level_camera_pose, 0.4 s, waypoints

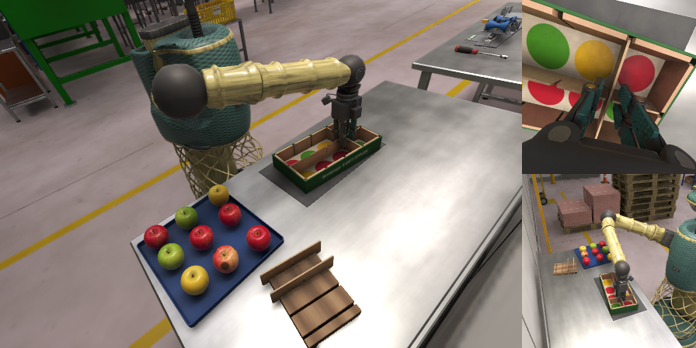R 211 550 753, 0 100 0, 84 0 54, 27. Camera 599, -9 67 74, 99 14 0
R553637438500600500584500554027

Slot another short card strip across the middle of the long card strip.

R549623430500600500591500542027
